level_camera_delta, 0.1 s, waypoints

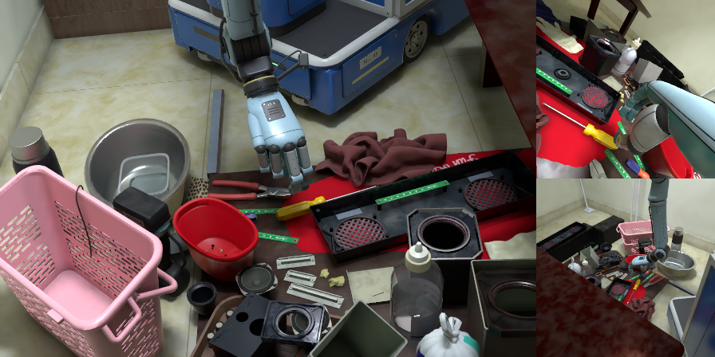R -40 881 1031, 4 99 -10, 32 -11 -94, 34, tips 18 30 148, 28 81 149, 7 82 149, -12 48 79, -26 46 71. Camera 1002, -6 65 76, 100 10 0

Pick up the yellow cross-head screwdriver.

R496517501500501500500t500500500i500500500m500499500r500500500l501500499
